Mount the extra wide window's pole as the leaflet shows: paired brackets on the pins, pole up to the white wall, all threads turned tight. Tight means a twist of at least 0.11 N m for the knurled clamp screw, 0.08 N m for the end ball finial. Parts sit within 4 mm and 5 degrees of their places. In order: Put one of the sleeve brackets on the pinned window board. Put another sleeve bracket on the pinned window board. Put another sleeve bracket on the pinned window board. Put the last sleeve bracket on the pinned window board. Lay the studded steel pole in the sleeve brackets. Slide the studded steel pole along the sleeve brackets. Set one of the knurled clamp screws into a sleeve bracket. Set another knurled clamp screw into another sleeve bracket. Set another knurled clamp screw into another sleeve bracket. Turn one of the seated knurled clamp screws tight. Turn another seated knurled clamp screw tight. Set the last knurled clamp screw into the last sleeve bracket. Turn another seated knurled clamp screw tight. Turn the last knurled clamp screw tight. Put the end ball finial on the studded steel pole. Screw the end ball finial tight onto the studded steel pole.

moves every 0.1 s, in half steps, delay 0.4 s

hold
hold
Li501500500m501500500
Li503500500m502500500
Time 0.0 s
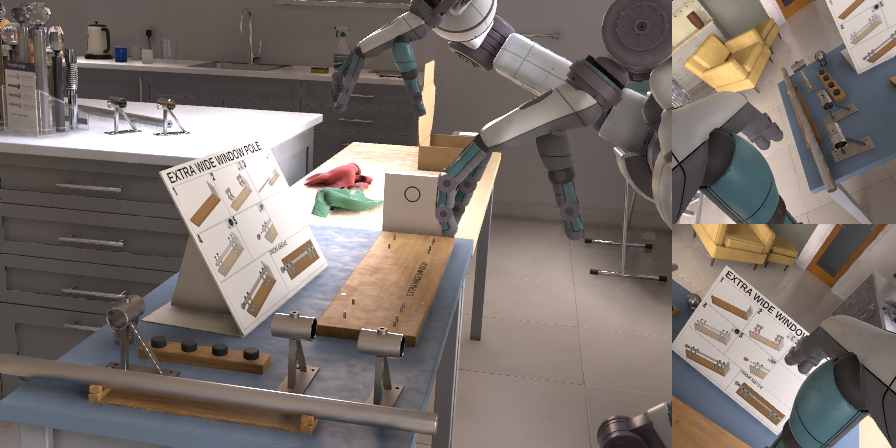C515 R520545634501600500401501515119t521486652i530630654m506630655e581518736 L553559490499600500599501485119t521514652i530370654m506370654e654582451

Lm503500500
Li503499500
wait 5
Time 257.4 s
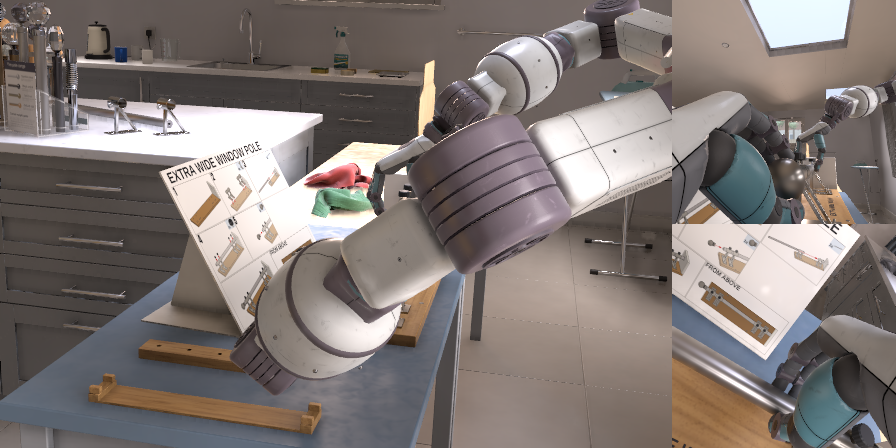C515 R534605672501600499403501523021t521537653i534579654m509579654e651509725 L507605562547541578518582446043t522474653i534411655m509411655e535541437

L510504498524500603500
L510504498525502605500
L508506500525502605500
L508508498524500603500
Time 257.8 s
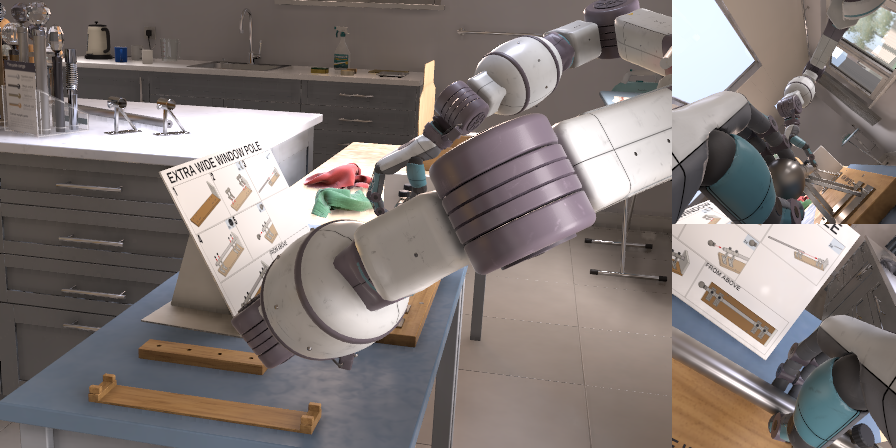C515 R534605672501600499403501523021t521537653i534579654m509579654e651509725 L507605562512549587454580461043t521474653i534411655m509411655e539539432

L506510499524500599500e528498474
L504510501523500597500e522498479
L502510500522500593500e521500482
L502510500522500590500
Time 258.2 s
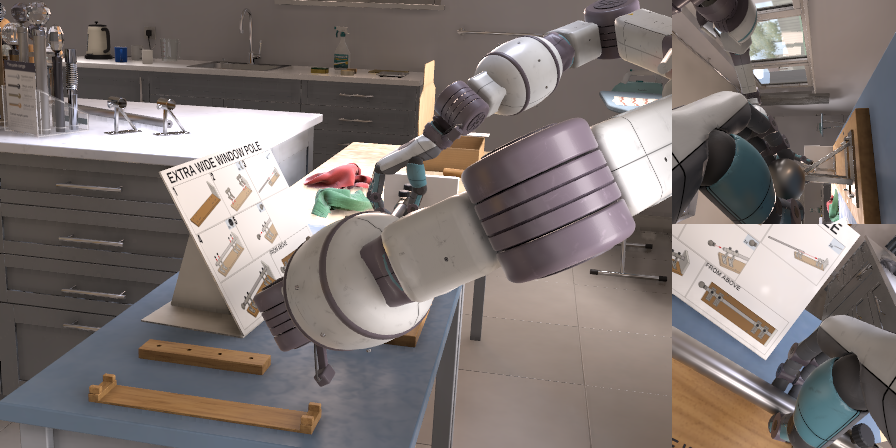C515 R534605672501600499403501523021t521537653i534579654m509579654e651509725 L508605562480529594410532471043t521474653i534412655m509411655e546539426

L500508500519500588500
L498508502519500584500
L496508503520500582500
L496508501519500578500
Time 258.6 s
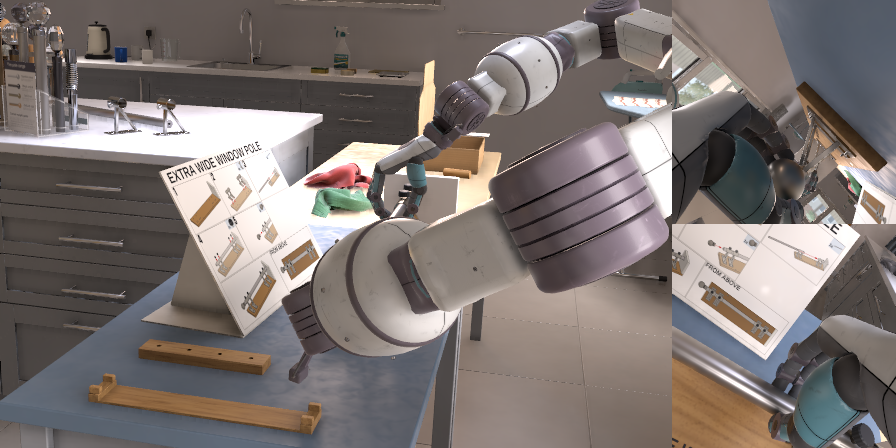C515 R534605672501600499403501523021t521537653i534579654m509579654e651509725 L508605562471495596409472471043t521475653i534412655m509412655e551539421

L494506501519498576500e502516502
L494506503519498576500
L494504503519498576500
L494504503519498576500
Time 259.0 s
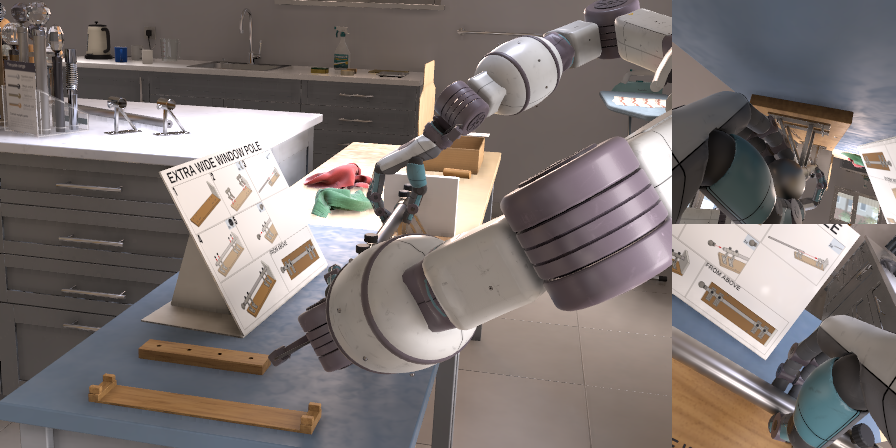C515 R534605672501600499403501523021t521537653i534579654m509579654e651509725 L508605562483467593439429464043t522475653i534412655m509412655e554542419

L493502504519498574500
L493502504517498566500e496522509
L494502501512498553500
L496500501508498531500
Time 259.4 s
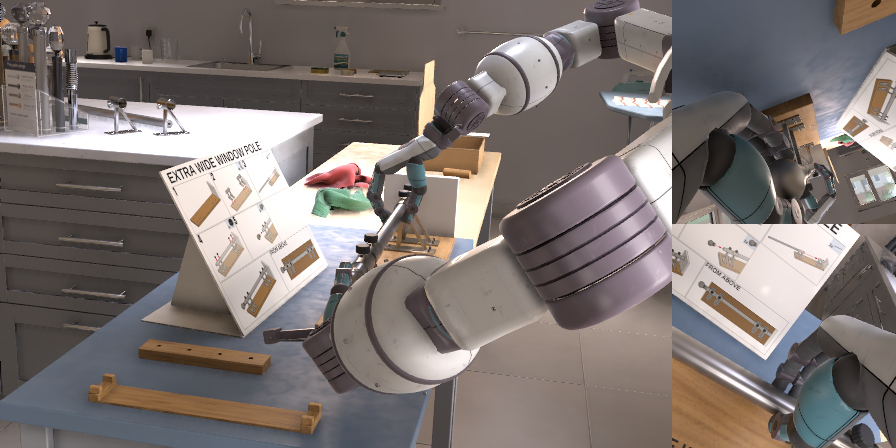C515 R534605672501600499403501523021t521537653i534579654m509579654e651509725 L508606562505452588484413453043t522475653i534412655m509412655e554546420

Ri498491498
hold
hold
Lt500494499i500503499m500503499
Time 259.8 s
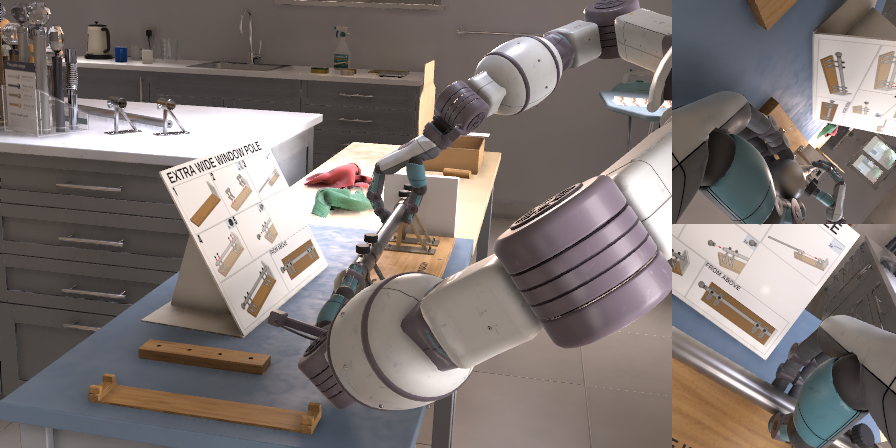C515 R534605672501600499403501523021t521537653i534579654m509579654e651509725 L507606562527451583522419445043t522475653i534412655m509412655e553551421

L500500502500500500500t501500500i500501500m500501500
Lt500501500i500499500m500499500
Lt500501500
Lt500501500i500499500m500498500
L500500500499500496500t500501500i500499500m500498500
L502500500494500481500t500505500i500494500m500495500
L504500501490500461500t499504500m500494500
L506498501486500442500t499503500i500496500
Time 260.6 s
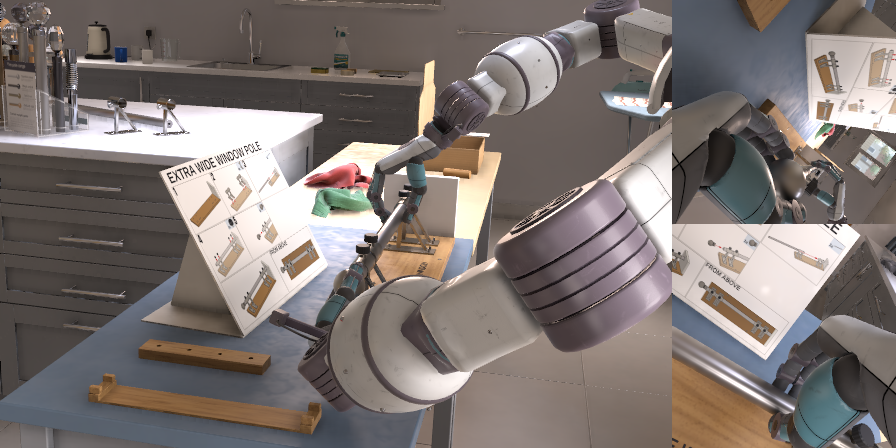C515 R534605672501600499403501523021t521537653i533579655m509579654e651509725 L507606562527450582523420444046t523477654i534410655m509411655e554552422

L508498500482500428500t499499500m500498499
L508496498479500425500m500500499
L506496501481502424500
L506496501481502424500e494474499
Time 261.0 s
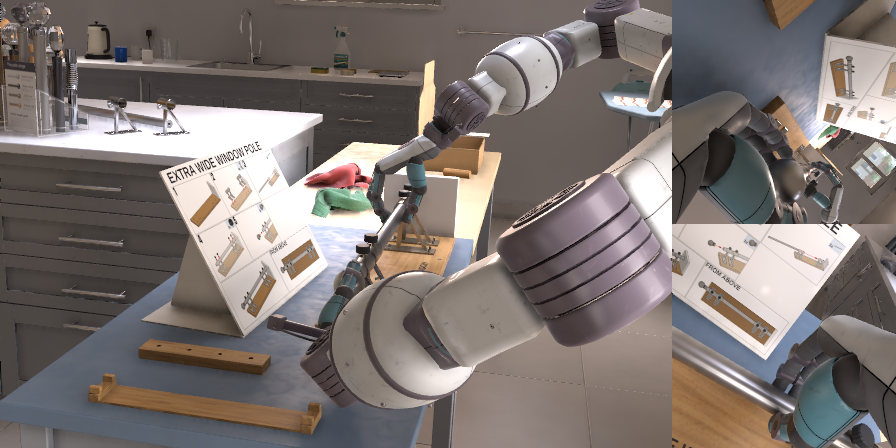C515 R534605672501600499403501523021t521537653i533579655m509579654e651509725 L507606562518450585508415448055t522480654i534405655m509405655e554550421

L504494501481500424500
L504492501479500423500
L504492501480502420500
L504492501480502418500
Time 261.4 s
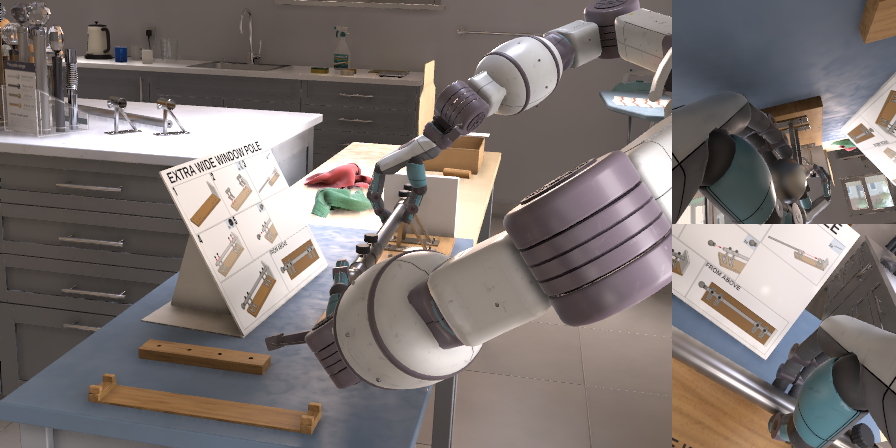C515 R534605672501600499403501523021t521537653i533579655m509579654e651509725 L508606562492458590461418458054t522479654i534405655m509405654e554545419

L502492502479502414500e484486511
L500492502478500410500e479486516
L496490503478500409500
L497492505477502405500
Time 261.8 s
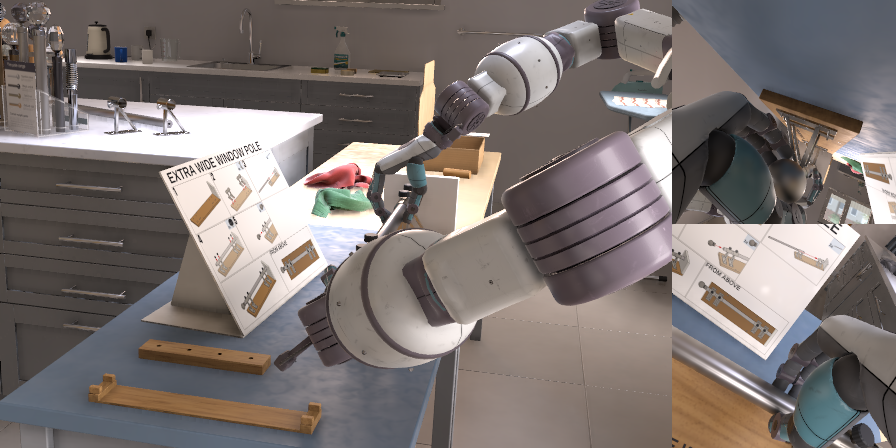C515 R534605672501600499403501523021t521537653i533579655m509579654e651509725 L508605562474480595422447468054t522479654i534405655m509405654e554541419

L495490505476502401500
L494492503474500397500
L493492504473500395500e466498533
L491494506475500395500e463500538
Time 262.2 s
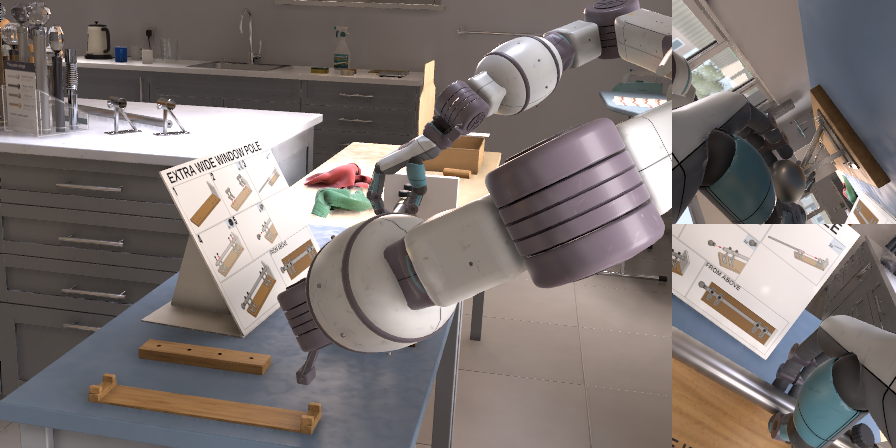C515 R534605672501600499403501523021t521537653i533579655m509579654e651509725 L508605562472513595404500472054t522479654i534405655m509405654e550538422

L489496506476500397500e468506535
L491500504475500395500e472508532
L491502504475500395500e474508532
L491504506475498395500e479508527
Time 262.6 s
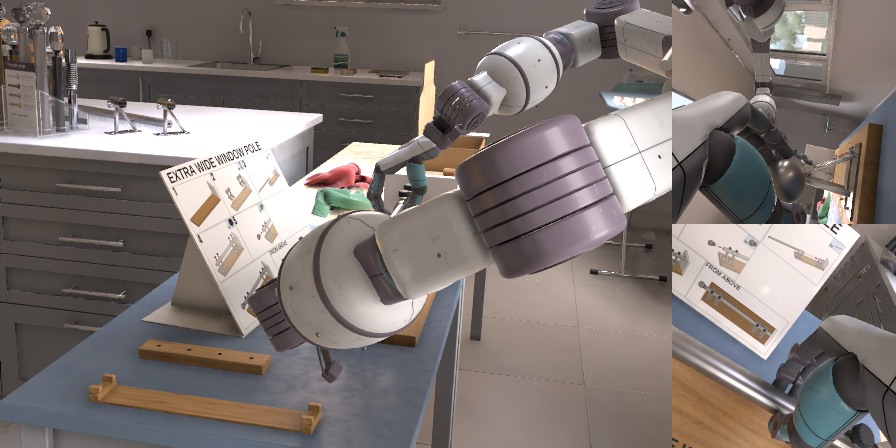C515 R534605672501600499403501523021t521537653i533579655m509579654e651509725 L508604562494543590427560467054t522479654i534405655m509405654e544538427

L493504505474498397500e480504524
L494508503474500397500
L494508503474500399500t500498500i500502500m500502500
L494508503478498410500t500495500i500506500m500505500
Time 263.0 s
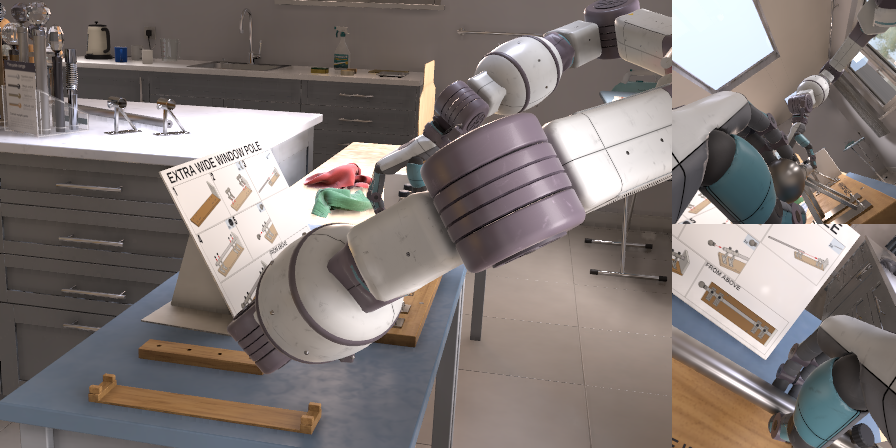C515 R534605672501600499403501523021t521537652i533579655m509579654e651509725 L507605562526549583477587456054t522479654i534405655m509405654e538539434

L496508503482498428500t500495500
L500504502490498457500t500495500i500506500m500505500e498496502
Lt500500499i500506500m500505500
Lt500501500i499501500m500501500
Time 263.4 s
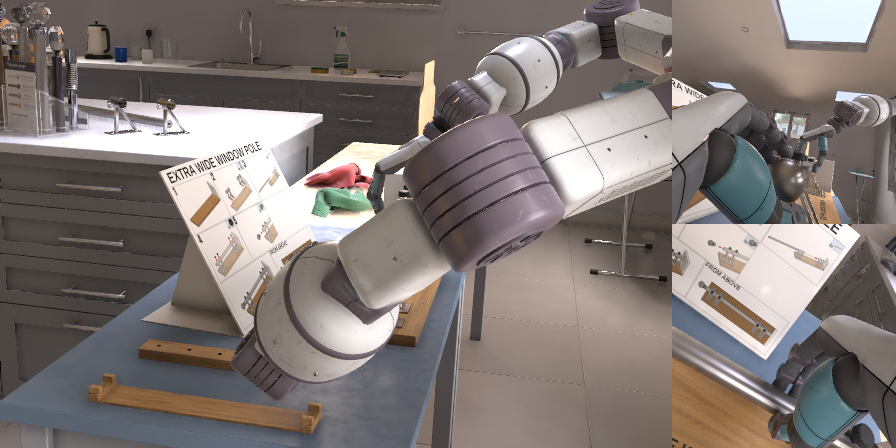C515 R534605672501600499403501523021t521537653i533579655m509579654e651509725 L507605562561528575544566440053t522478654i534405655m509405654e534541438

L502500502498500500500t501495499i499502499
Lt501490499i499503499m500501499
L500500502501500506500t501487498i499505499m500504499
L500498502508500529500t501489498
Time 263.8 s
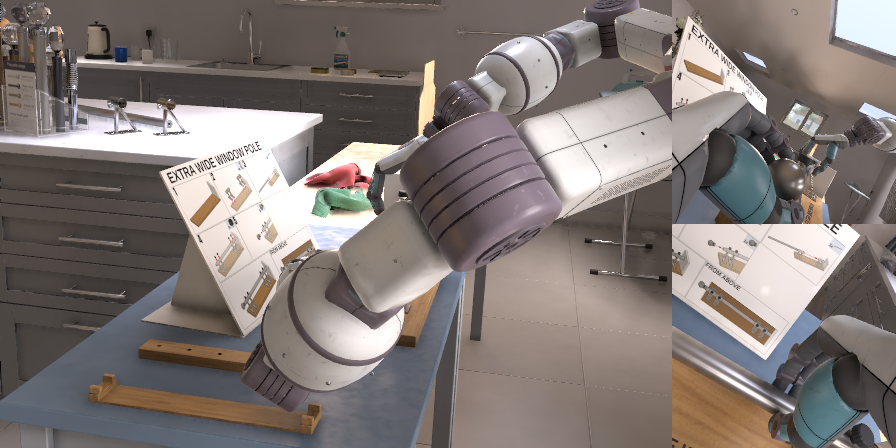C515 R534605672501600499403501523021t521537653i533579655m509579654e651509725 L507605562566515574560549437045t521476653i534411655m509411655e534540439

L502494502513500555500i500506499m500505499
L504492499520500580500i500507499
Rt498524492m499486494 L508492498523500595500e508496488
L508492498524500603500e509490486
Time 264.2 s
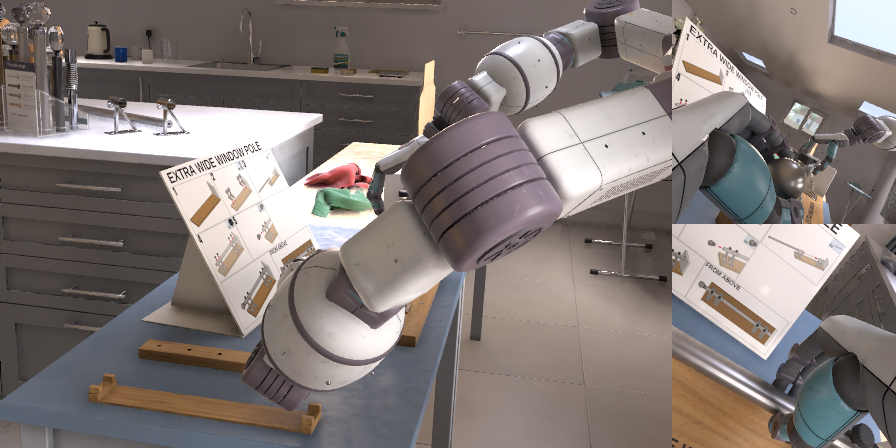C515 R534605672501600499403501523021t521537653i533579655m509579654e651509725 L507605562565517574558551437043t521474653i534411655m509410654e534540439

L510494500525502605500e515490481
L510496498527502605500e520494476
L512498498527502605500e521494473
L510500498525502605500t497489498i499505499e525494471
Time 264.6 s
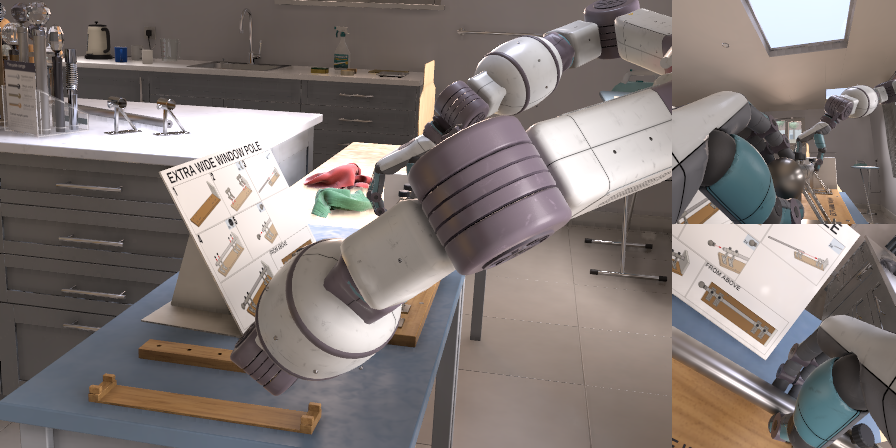C515 R534605672501600499403501523021t521537653i533579655m509579654e651509725 L507605562551538578526579445043t522474653i534411655m509410654e535541437

L508500498525502605500t495490498e527494470
L506502499525502605500e529494470
L508502498525502605500t492491498i500501500m500506498
L506502501525500605500i500501500m500505499
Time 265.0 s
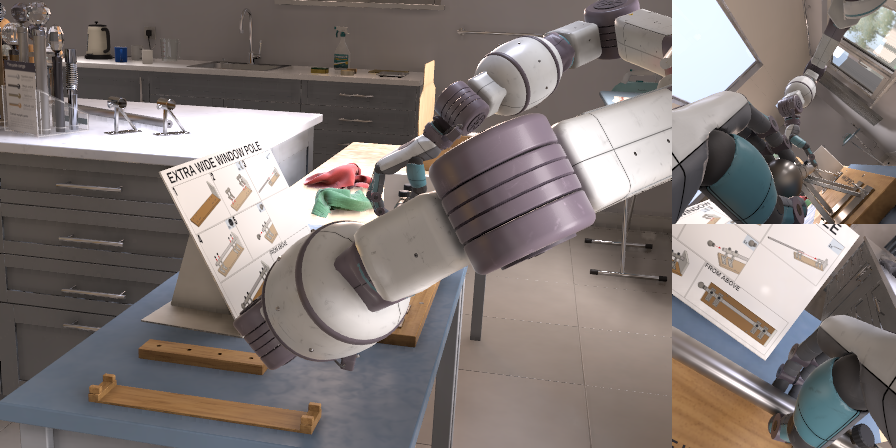C515 R534605672500600499403500523021t521537653i533579654m509578653e651509725 L508605562516549586462583459041t525473653i534413655m509411655e539539432

L506502501524500603500t491493499m500504499
L504502501524500599500t490494499e526500477
L503502504523502595500t490496499
L501502506522502591500t490499499m500502499
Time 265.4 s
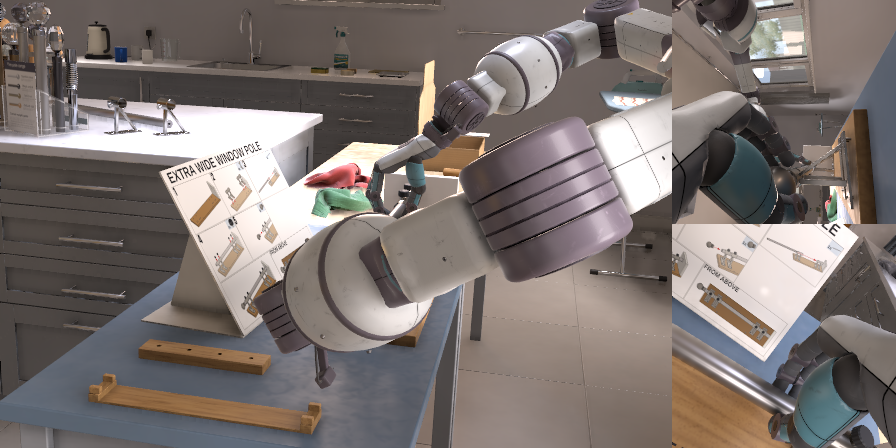C515 R534604672500600499403500524021t521537653i533579655m509578653e651509725 L508606562481530594410533471036t527470653i533416654m509412654e545539426

L500504508522500590500t495499500m500501500
Ri500493498m499488496 L500502508521500586500t495497500i500504500m500503500e507504495
L500500508519500584500m500503500e506506497
L500500508518500580500t493499500m500504499
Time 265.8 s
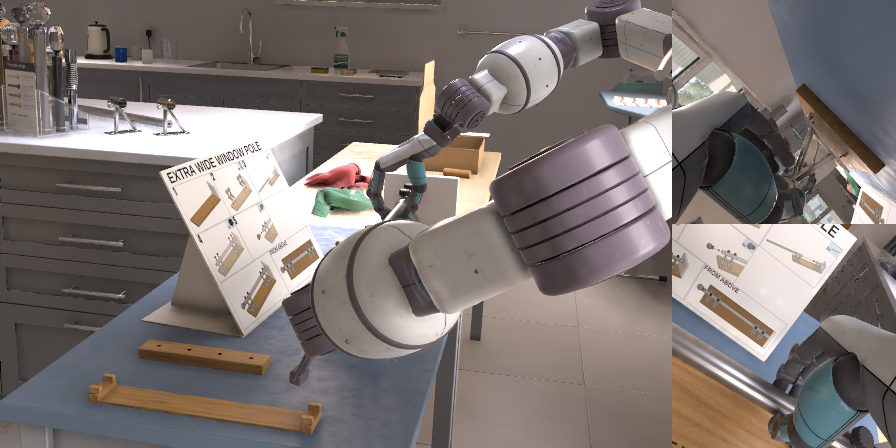C515 R534604672500600499403500523021t520536653i533579654m509578653e651509725 L508606561471500596406479471029t527465652i533417654m509415654e551539421

L500502510517500578500t492500501i500503500m500503500
L498500511517500576500m500503500
Rt499527491i499495499 L500498510513500555500t492502501i500503499
L504498511t492502501i500503499m500503500
